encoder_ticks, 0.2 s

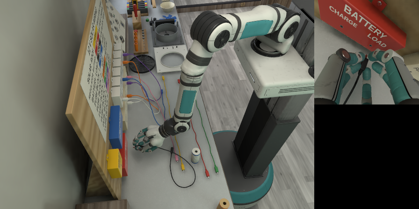R joints -27 69 103 32 -45 102, 651 199 111, 79 -2 -62, -21 -95 -24, 22, tips 0 -19 147, 18 -6 147, 11 16 147, -11 16 147, -19 -7 147. Torso joints 922. Base. Camera 561 767 1059, -1 -65 -76, -100 8 -5
1739,2828,3221,2412,1539,3213,22,0,-19,147,18,-6,147,11,16,147,-11,16,147,-19,-7,147,922,0,0,2048

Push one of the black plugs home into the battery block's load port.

1744,2836,3193,2431,1555,3196,21,0,-18,147,17,-5,146,11,15,146,-15,-9,136,-5,16,135,922,0,0,2048
